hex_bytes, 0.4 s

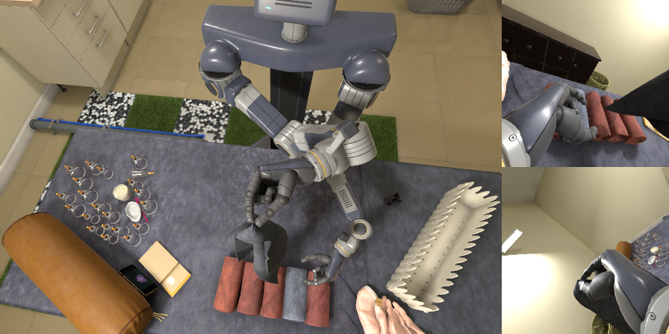R -21 452 101, -41 3 -91, -91 0 41, 0, tips 15 41 123, 16 56 125, 7 45 63, -10 43 56, -22 42 51. L 123 1000 35, -88 47 -5, -6 0 100, 33, tips 15 -14 124, 15 -80 125, 6 -44 74, -10 -40 67, -21 -39 60. Camera 1135, -6 92 40, 100 7 0

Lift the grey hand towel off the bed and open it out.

800800800800800800FFF8008008008008008008008008008008008008008008008626F18EE6DB8128B7A76800800800800800800800800800800800800800800800
